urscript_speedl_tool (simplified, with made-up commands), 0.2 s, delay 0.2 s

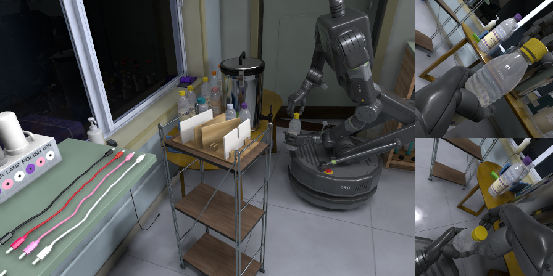R 442 730 1448, -1 100 0, -92 0 -38, 36, tips 15 21 124, 24 72 125, 6 72 125, -10 40 66, -22 39 59. L 415 860 1476, -66 0 75, 75 0 66, 30, tips 18 -18 125, 24 -71 128, 4 -54 118, -13 -57 119, -28 -89 109. Base. Camera 1278, -3 51 86, 100 6 0

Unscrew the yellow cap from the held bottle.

right: speedl(in_tool([0.000, 0.000, 0.000, 0.00, 0.00, 0.00]), a=5)
right: rq_move(161)
right: set_thumb([0.000, 0.000, 0.000])
right: set_index([0.000, 0.000, 0.000])
right: set_middle([0.000, 0.000, 0.000])
right: set_ring([0.000, 0.000, 0.000])
right: set_little([0.000, 0.000, 0.000])
left: speedl(in_tool([-0.003, 0.001, -0.001, 0.00, -0.03, 0.01]), a=5)
left: rq_move(215)
left: set_thumb([0.000, 0.000, 0.000])
left: set_index([0.000, 0.000, 0.000])
left: set_middle([0.000, 0.000, 0.000])
left: set_ring([0.000, 0.000, 0.000])
left: set_little([0.000, 0.000, 0.000])
set_base([0.000, 0.000, 0.00])
